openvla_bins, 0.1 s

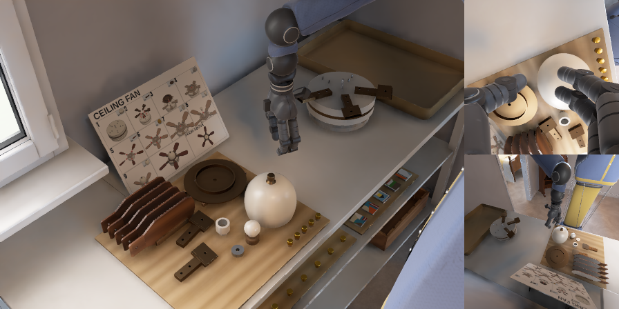R 137 -38 1528, 4 75 66, 35 61 -72, 40, tips 0 -32 176, 15 31 178, -15 30 178. Base. Camera 1996, -3 -75 -66

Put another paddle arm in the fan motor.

113 139 114 128 122 124 67 128 128 128 128 128 128 128 128 128 128 128 128
